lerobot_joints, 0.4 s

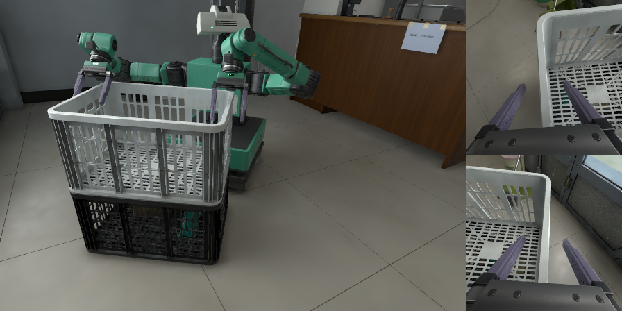R joints 75 78 -43 100 -95 75 9, 528 -291 493, 73 15 -67, 19 -98 0, 80. L joints 108 53 -72 103 -103 102 57, 484 175 488, 56 11 -82, 20 -98 0, 80. Torso joints 78. Camera 1254 403 790, -85 -22 -47, -28 96 5
{"right_j1.pos": 74.9, "right_j2.pos": 78.2, "right_j3.pos": -43.2, "right_j4.pos": 99.7, "right_j5.pos": -94.9, "right_j6.pos": 74.8, "right_j7.pos": 8.6, "right_grip.pos": 100, "left_j1.pos": 107.6, "left_j2.pos": 52.8, "left_j3.pos": -71.7, "left_j4.pos": 103.1, "left_j5.pos": -103.1, "left_j6.pos": 101.6, "left_j7.pos": 56.9, "left_grip.pos": 100, "t1.pos": 78.4}

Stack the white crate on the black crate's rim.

{"right_j1.pos": 83.9, "right_j2.pos": 69.3, "right_j3.pos": -41.5, "right_j4.pos": 95.3, "right_j5.pos": -98.5, "right_j6.pos": 86.7, "right_j7.pos": 10.9, "right_grip.pos": 100, "left_j1.pos": 112.3, "left_j2.pos": 50.5, "left_j3.pos": -69.5, "left_j4.pos": 94.3, "left_j5.pos": -101.9, "left_j6.pos": 105.7, "left_j7.pos": 50.0, "left_grip.pos": 100, "t1.pos": 78.4}
